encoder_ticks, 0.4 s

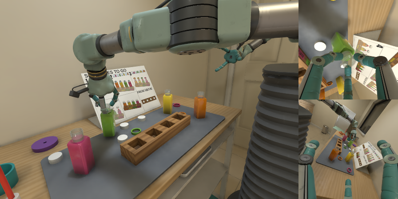R joints -49 114 18 110 10 65 119, 425 -221 288, 15 98 -8, 99 -15 1, 142, tips 0 -82 147, 71 41 147, -71 41 147. L joints 90 50 -99 43 -85 77 -12, 661 473 151, 36 -27 -89, 88 41 23, 29, tips 0 23 145, 20 -10 145, -19 -12 145. Torso joints 369. Base. Camera 168 748 346, 65 -70 -31, -74 -67 -5
1486,3343,2253,3294,2164,2785,3405,142,0,-82,147,71,41,147,-71,41,147,3075,2612,924,2539,1080,2926,1913,29,0,23,145,20,-10,145,-19,-12,145,369,0,0,2048

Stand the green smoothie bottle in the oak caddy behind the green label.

1487,3342,2252,3295,2164,2785,3405,142,0,-82,147,71,41,147,-71,41,147,3207,2720,872,2832,945,2929,2269,14,0,11,139,3,-2,136,-3,-1,136,369,0,0,2048
